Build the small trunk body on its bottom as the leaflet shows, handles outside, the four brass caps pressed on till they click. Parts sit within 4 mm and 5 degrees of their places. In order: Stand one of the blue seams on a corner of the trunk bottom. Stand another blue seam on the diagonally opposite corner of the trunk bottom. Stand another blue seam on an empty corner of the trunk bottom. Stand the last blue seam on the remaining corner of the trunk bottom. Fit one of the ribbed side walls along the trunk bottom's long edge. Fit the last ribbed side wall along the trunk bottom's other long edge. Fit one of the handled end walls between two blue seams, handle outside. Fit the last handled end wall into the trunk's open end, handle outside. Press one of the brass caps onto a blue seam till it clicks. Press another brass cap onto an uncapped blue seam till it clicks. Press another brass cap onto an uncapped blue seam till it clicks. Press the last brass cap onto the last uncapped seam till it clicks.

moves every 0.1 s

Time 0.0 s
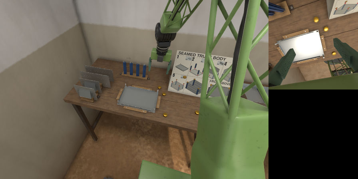C547 R544628409500600500596500473104e552484327

hold
B500500505
B500500518
B500500536
B500500552
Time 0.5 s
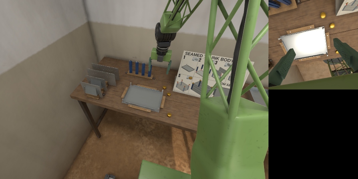C547 R544628409500600500596500473104e552484327

B500500562
B500500566
B500500564
B500500557
B500500545
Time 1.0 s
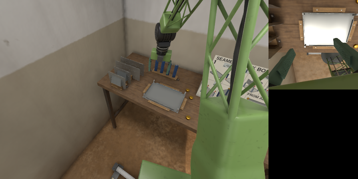C547 R544628409500600500596500473104e554484327

B500500529
hold
hold
R501500501500500500460 B500500500
R502501506500501500460
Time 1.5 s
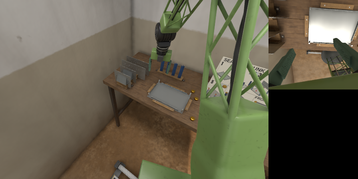C547 R544628410500600500596500473099e553484327

R504503513500502500460
R509505526500504500460
R512506537500505500464
R515509544500506500500
R517509547500507500500
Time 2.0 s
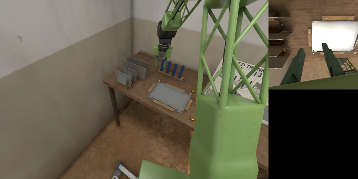C547 R550631427500600500594500465044e555491339

R517508548500508500500
R517509549501508500500
R517509549501507500500
R517509548501507500500
R517509548501507500500
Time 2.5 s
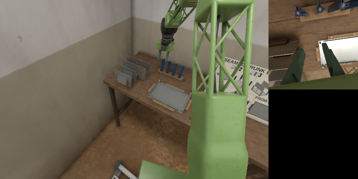C547 R558635451500600500588500453044e559505357

R516508545500506500500
R513508539500506500500
R510507532501505500500
R508504522501503500500
R505502513
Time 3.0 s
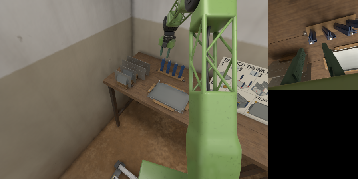C547 R564639471500600499583500445044e563517371

R502501505
hold
R500499500
R500499500500501500500
R500500500
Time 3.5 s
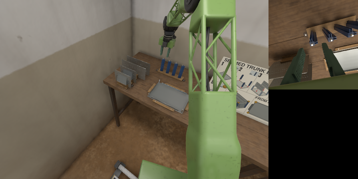C547 R565639471500600500583500444044e563518372

hold
R500501500
R500505500
R501511500
R501520500
R501527499500501500500
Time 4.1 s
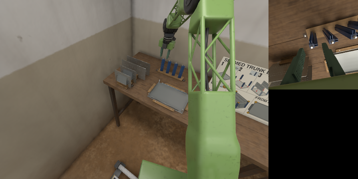C547 R565644471500600500583500444044e563520373

R501529500
R501525500
R500517500
R500510500
R500505500
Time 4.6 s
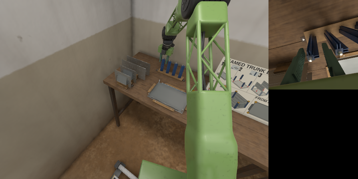C547 R565655471500600500582500443044e564525378

hold
hold
hold
R500500500500500500460
R500500500500500500460
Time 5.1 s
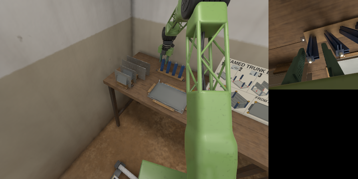C547 R565656471500600500582500443037e564525378

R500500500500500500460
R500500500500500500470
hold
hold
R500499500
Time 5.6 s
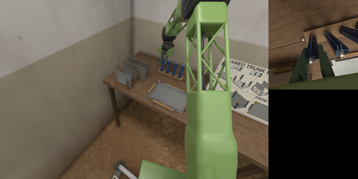C547 R565656471500600500582500443023e564525378

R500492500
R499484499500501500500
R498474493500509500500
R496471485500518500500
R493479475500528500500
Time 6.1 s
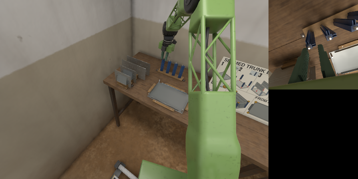C547 R564646468500600500574500433025e563519372

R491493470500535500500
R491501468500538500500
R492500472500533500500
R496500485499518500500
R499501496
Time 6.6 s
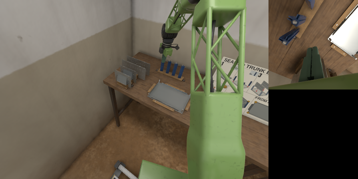C547 R561644454500600500527500404000e561510363

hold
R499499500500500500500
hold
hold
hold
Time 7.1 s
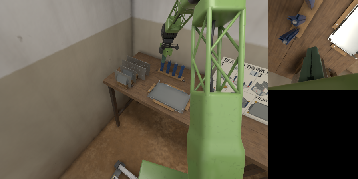C547 R560644454500600500527500404000e561510363

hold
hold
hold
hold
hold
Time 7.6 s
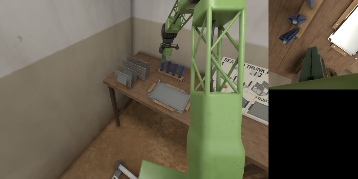C547 R560644454500600500527500404000e561510363

hold
hold
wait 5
R501495501500498500540
R501491504500495500540
R504492512500486500540
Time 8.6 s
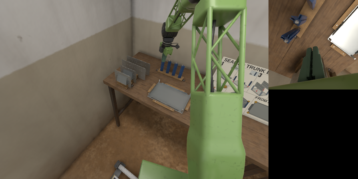C547 R561642455500600500530500405007e561509363

R506498521500477500537
R508501526500472500500
R508500526500470500500
R507501523500474500500
R506502519500479500500
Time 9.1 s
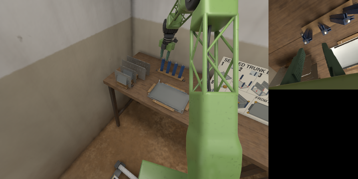C547 R564642467500600500571500429044e563516370

R504501512501486500500
R502500508501492500500
R500499504500496500500
hold
hold
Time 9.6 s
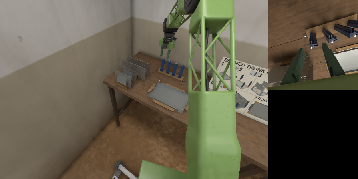C547 R565642472500600500581500441044e564519373

hold
R500507499
R500516499
R500525500
R500529500
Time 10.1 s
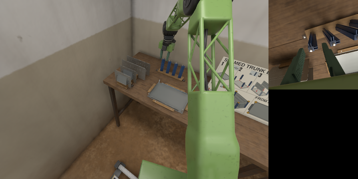C547 R565646471500600500581500441044e564521375

R500525500
R500515500
R500507500501500500500
hold
hold
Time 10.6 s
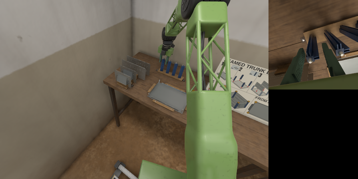C547 R565656471500600500581500441044e564525378

hold
R500500500500500500460
R500500500500500500460
R500500500500500500460
R500500500500500500464
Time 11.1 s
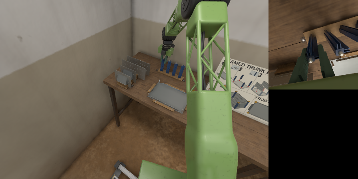C547 R565656471500600500581500441024e564525377

hold
hold
R500499500
R500493500
R500487500
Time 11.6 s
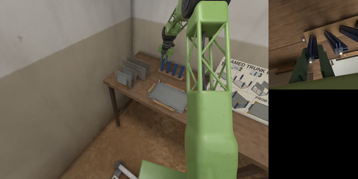C547 R565655471500600500581500441023e564524377

R500481500
R499479498500502500500
R497482489500513500500
R494488479500524500500
R492495472500532500500
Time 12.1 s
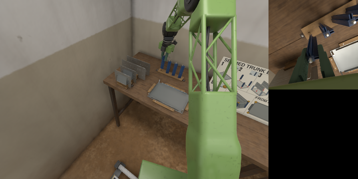C547 R564646467500600501568501427023e563517371

R491497469499536500500
R491499468499537500500
R491499469500537500500
R491499468500537500500
R491498468500537500500
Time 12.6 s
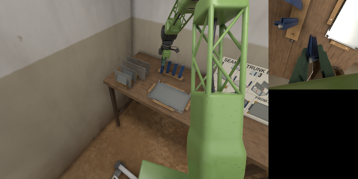C547 R559645448500600501500501400023e560508361

R491499469499536500500
R491499470499535500500
R492500474500531500500
R494501478500525500500
R497505487500516500500
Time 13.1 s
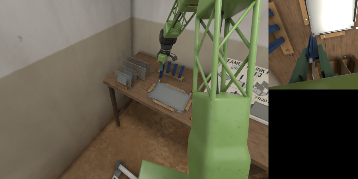C547 R555645435500600500450501414023e558501353

R498508495500507500500
R499505498499502500500
hold
hold
hold
R500504500500500501500
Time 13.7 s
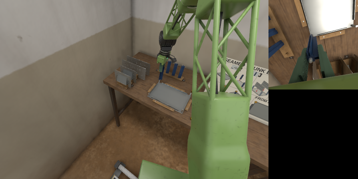C547 R555647433500600500444500417023e557501353

R500508500
R500511500
R500512500
R500516500
R500518500
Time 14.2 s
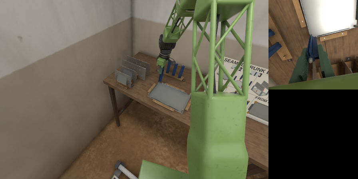C547 R555653433500600499444499417023e557504357

R500515500
R500510500
R500505500
R500502500
hold
hold
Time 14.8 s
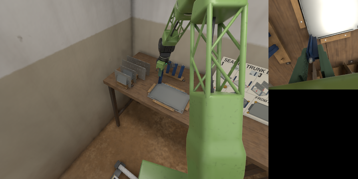C547 R555658433500600500444499417023e557506359

R500502500500500500521
hold
hold
hold
hold
hold
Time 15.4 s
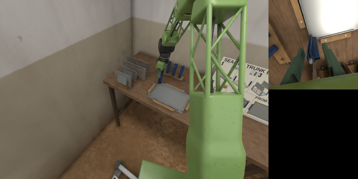C547 R555658433500600500444499417045e557506360

R500496500
R500489500
R501477500
R501464500
R507457505
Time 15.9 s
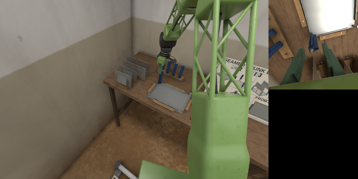C547 R555646434500600500444500417045e558502354

R518459514
R530473522
R538491528
R542505531
R543510532
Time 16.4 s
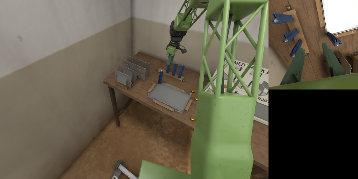C547 R573639447499600499444499417045e567503355

R539509529
R532509525501500499500
R524507518
R516504511
R509502506
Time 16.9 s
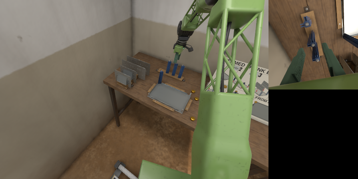C547 R587642457500600500444500417045e575511364

hold
R500499501
hold
hold
R500507500
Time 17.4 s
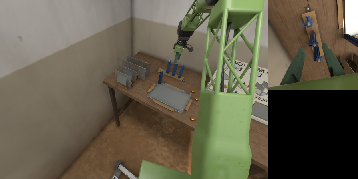C547 R587642458500600500444500417045e576512364

R501516500
R502526500
R501529500
R501524500
R500515500
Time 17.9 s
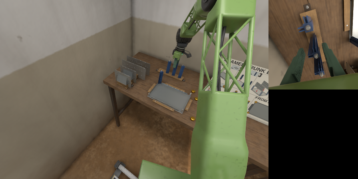C547 R588654458500600500444500417045e577517369

R500507499
hold
hold
hold
R500500501500500500460
R500500501500500500460
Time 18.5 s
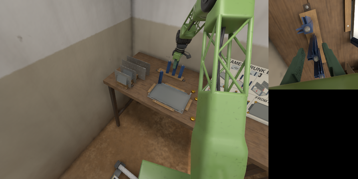C547 R588655458500600500444500417044e577518370

R500500500500500500460
R500500500500500500466
hold
R500500500
R500498500
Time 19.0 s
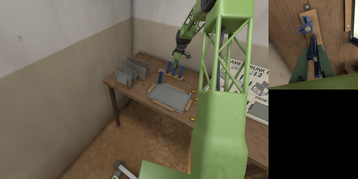C547 R588656458500600500444500417023e577518370

R500493500
R500486500
R500480499
R500478495500498500500
R499483478500490500500
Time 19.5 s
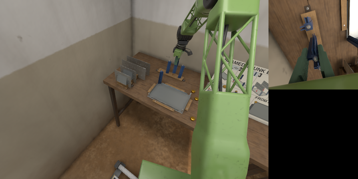C547 R588648457500600500445500416023e576514366

R497490459500481500500
R496496448500475500500
R496499445500473500500
R497499444499473500500
R497498443499473500500
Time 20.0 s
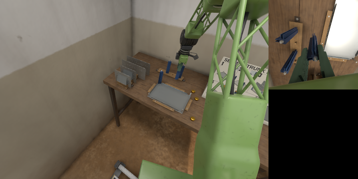C547 R586645431500600501486501401023e575499350

R497499443499473500500
R496500443499473500500
R496499444499473500500
R496499444499472500500
R496499444499472501500
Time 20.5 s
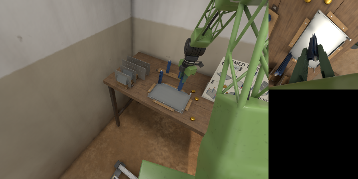C547 R584645401500600501536500407023e574488333

R496500444499473501500
R497500444500473500500
R496499446500474500500
R497499452499477500500
R498501461499481500500
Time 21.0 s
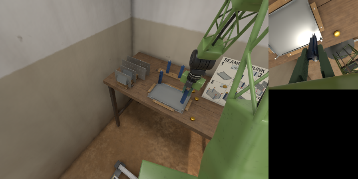C547 R583645372500600501576501435023e574480318

R499505476499488500500
R499508489499494500500
hold
hold
R500500500
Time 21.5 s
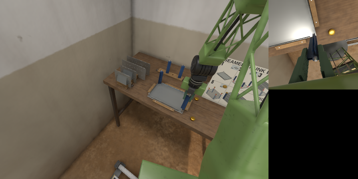C547 R582647365500600500583500444023e574479317

hold
hold
R500503500501500500500
R500508500
R500511500
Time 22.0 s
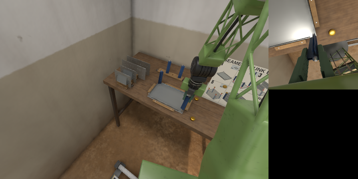C547 R582649365500600501583501444023e574480318

R500512500
R499515500
R500518500
R500516500
R500510500
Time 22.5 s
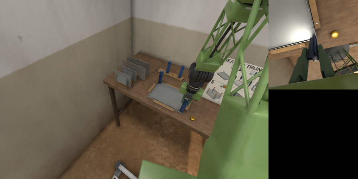C547 R582657365499600500583501444023e576485327

R500504500
hold
R500502500
hold
R500503500500500500521
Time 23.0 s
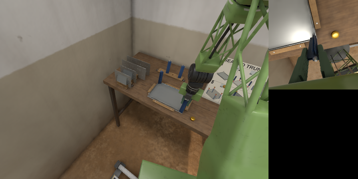C547 R582658365500600501583501444023e576485328

hold
hold
hold
hold
hold
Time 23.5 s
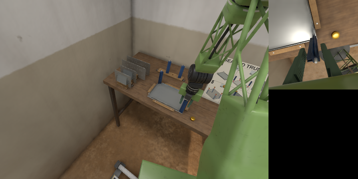C547 R582659365500600501583501444044e576485329

hold
R500499500
R500498500
R500493500
R500485500
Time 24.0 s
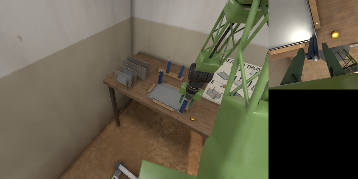C547 R582656365500600501583501444044e576485327

R500472503
R499462507
R499465522
R498476539
R498490550
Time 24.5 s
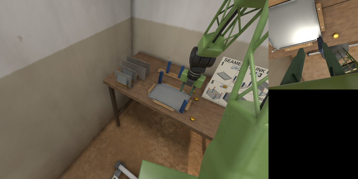C547 R581641377500600501583501444044e573479315

R497496552
R497500554
R497500554
R498500553
R497500553
